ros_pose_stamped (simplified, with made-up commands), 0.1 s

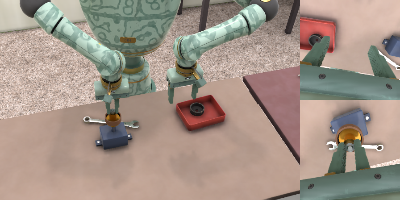R 446 -32 166, 0 0 -100, 20 -98 0, 17. L 420 207 217, 0 0 -100, 33 -94 0, 73. Base. Camera 1446 101 1192, -72 0 -70, -4 100 3
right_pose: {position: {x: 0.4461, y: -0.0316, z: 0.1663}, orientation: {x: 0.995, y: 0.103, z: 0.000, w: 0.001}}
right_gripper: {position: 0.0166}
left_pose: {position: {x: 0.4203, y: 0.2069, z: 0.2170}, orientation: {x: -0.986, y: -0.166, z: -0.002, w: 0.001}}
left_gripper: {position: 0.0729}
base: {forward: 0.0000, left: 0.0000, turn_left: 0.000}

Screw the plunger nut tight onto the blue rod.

right_pose: {position: {x: 0.4456, y: -0.0313, z: 0.1659}, orientation: {x: 0.995, y: 0.101, z: -0.001, w: 0.001}}
right_gripper: {position: 0.0003}
left_pose: {position: {x: 0.4203, y: 0.2069, z: 0.2172}, orientation: {x: -0.986, y: -0.166, z: -0.003, w: 0.002}}
